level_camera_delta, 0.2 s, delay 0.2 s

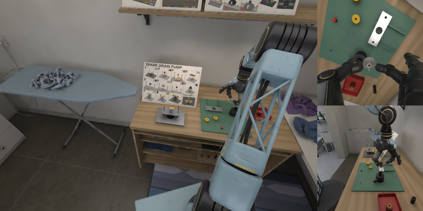R 507 722 768, 0 100 0, -24 0 97, 30, tips 0 -30 158, 30 101 174, 0 23 160, -30 100 173. Camera 1639, 0 71 70, 100 0 0

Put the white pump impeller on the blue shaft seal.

R406475471499511501485t500503498i500500500m500494497r500500500
